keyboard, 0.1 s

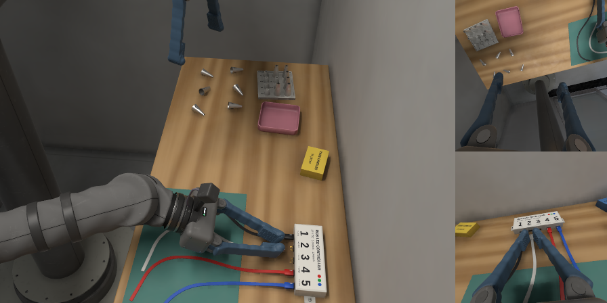R 87 661 436, 92 37 -8, -9 0 -100, 8. L -55 460 761, 0 100 0, -50 0 -86, 124. Camera 683, 1 71 71, 100 -1 0

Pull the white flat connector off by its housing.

R> a1 s5 x8
